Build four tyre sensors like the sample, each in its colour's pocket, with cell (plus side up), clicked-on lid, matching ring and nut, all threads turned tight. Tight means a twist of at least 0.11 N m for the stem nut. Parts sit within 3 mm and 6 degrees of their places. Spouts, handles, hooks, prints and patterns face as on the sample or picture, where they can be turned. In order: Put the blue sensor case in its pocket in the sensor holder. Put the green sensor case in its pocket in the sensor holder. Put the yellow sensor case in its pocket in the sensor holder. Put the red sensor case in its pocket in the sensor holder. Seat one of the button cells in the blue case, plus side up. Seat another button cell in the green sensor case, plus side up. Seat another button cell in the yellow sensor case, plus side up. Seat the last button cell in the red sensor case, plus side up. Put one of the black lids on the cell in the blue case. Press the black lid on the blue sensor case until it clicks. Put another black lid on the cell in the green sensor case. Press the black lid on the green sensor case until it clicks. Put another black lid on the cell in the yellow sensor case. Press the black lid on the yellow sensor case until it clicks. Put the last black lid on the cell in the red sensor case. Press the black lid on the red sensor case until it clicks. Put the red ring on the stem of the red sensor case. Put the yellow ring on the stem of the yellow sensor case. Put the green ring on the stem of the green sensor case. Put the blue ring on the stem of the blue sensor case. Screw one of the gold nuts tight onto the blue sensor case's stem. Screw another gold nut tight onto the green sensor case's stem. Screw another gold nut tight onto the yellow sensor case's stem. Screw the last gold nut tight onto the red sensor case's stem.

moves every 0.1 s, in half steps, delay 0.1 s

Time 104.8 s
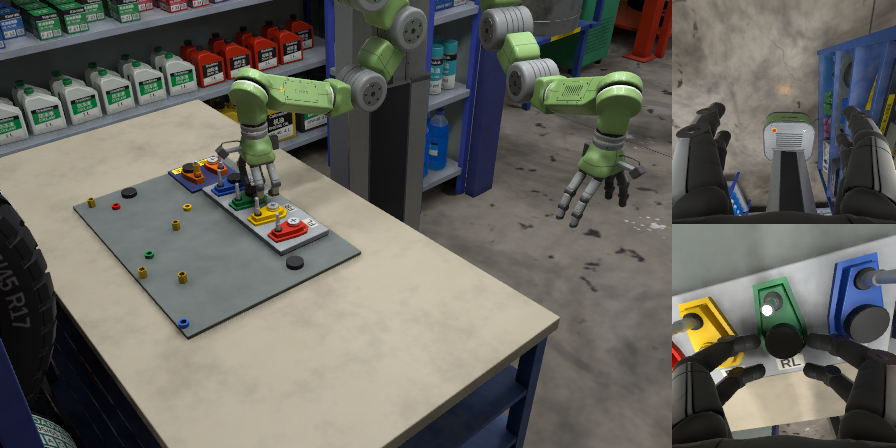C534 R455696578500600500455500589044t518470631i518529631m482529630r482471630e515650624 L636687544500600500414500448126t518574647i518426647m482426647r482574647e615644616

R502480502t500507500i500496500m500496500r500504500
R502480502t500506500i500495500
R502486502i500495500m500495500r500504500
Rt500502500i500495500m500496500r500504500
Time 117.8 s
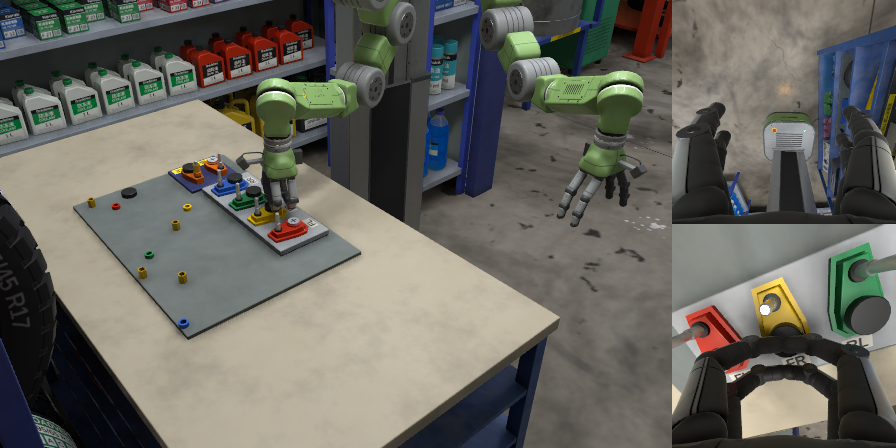C534 R468695561497600498465501594000t518493624i518505624m482505628r482494628e514648623 L636687545500600500414500448126t518574647i518426647m482426647r482574647e615643616

R503508505
R499494506503504494500t500502502i500493500m500492495r500508496
R493478505501512494500t500493504i500504502m500503499r500497499
R482462507501526496500t500483504i500520504m500519502r500482502
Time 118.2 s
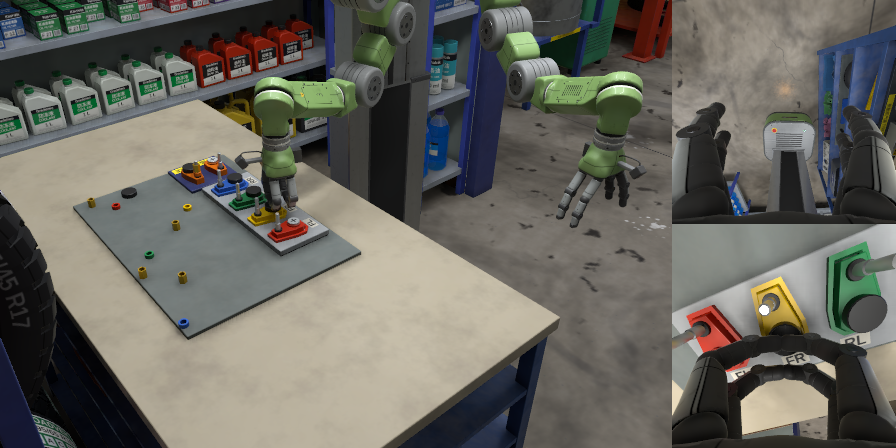C534 R468693562500600500469500595000t518491628i518504627m482506628r482494628e513647622 L636687544500600500414500448126t518574647i518426647m482426647r482574647e615644616

R468452508501548496500t500478502i500527503m500526502r500475502
R453454510501570494500t500482502i500523503r500478503
R437460509499584492500
R427468511499592492500i500505500
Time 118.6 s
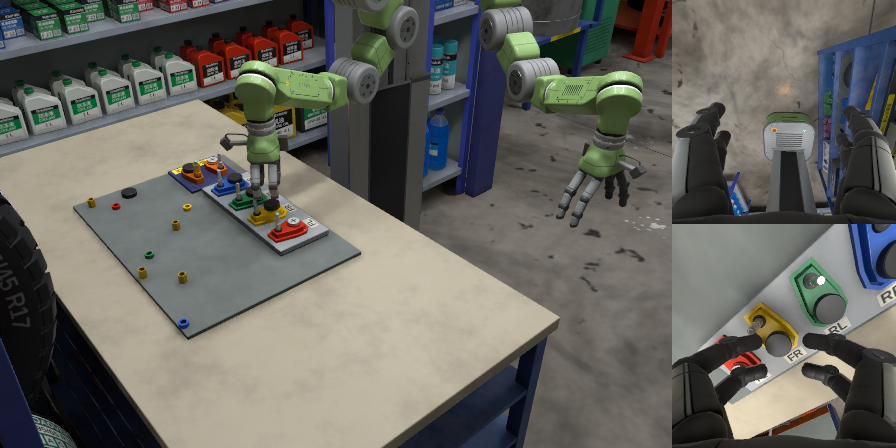C534 R461685563503600499505501600043t518470631i518528631m482529630r482471630e510644618 L636687544500600500414500448126t518574647i518426647m482426647r482574647e615644616

R421478512497596493500t500499500
R418486513497596495500e455496478
R418492515495596495500t500501499e456492484
R417496519495596495500e457492490
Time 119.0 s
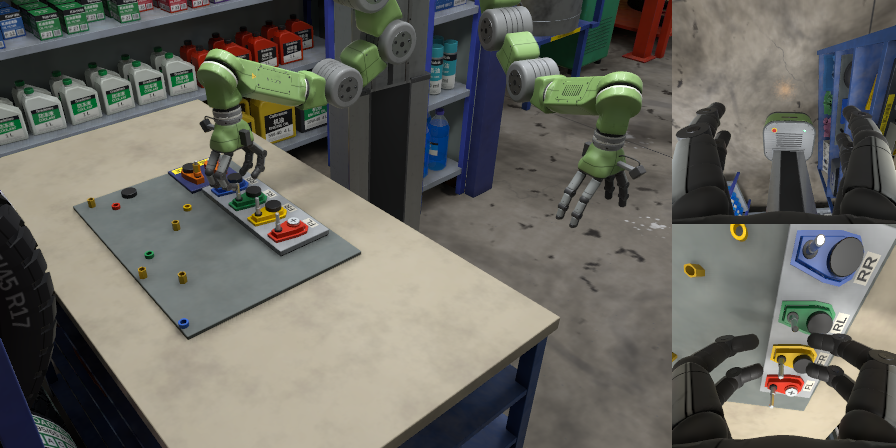C534 R444681564506600494567500574048t518468631i518531631m482532630r482469631e500642612 L635687544500600500414500448126t518574647i518426647m482426647r482574647e615643616

R417498521494596497500e459502492
R414498523494596499500
R414498523492598501500
R412496526491598502500
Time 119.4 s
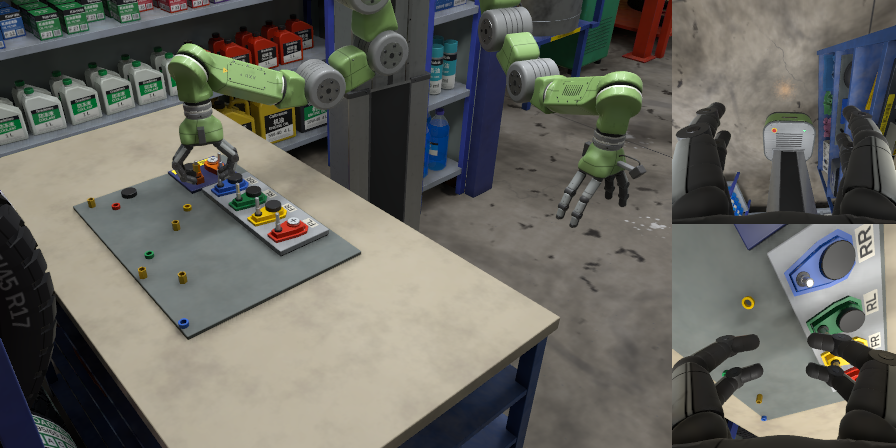C534 R426681568503599487599499514047t518469630i518531631m482532630r482468631e491642610 L636687544500600500414500448126t518574647i518426647m482426647r482574647e615644616

R413498529493596503500
R415498533493596503500
R417496533493598505500
R418498536495598507500
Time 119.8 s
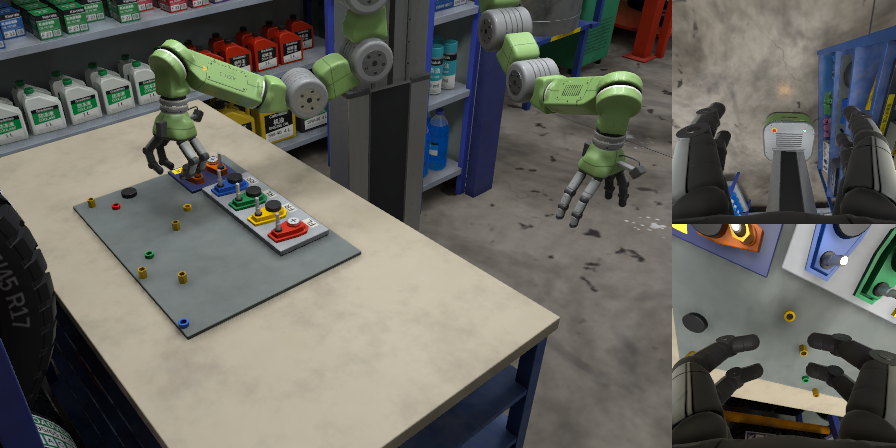C534 R408681574491598484585499447047t518469630i518531631m482532630r482468631e481647610 L636687544500600500414500448126t518574647i518426647m482426647r482574647e615644616

R420504538495598507500
R422514538497596508500
R423524541499596508500
R425536541499598508500
